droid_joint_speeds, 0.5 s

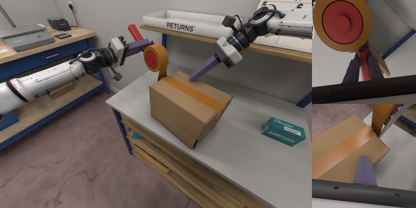R joints 113 31 -123 61 -25 70 -76, 593 -132 1010, 2 62 -78, 100 -2 0, 0. L joints 75 41 -77 80 -23 6 -26, 725 83 1093, 72 -69 0, 42 44 -80, 22. Torso joints 324. Base. Head 3 46. Camera 149 5 1294, 70 4 -72, 5 -100 0

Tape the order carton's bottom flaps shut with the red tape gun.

[0.00, 0.00, 0.00, 0.00, 0.00, 0.00, 0.00, 1.00, 0.19, 0.05, -0.21, 0.22, -0.13, -0.21, -0.09, 1.00, 0.000, 0.000, 0.000, 0.000, 0.00, 0.00]
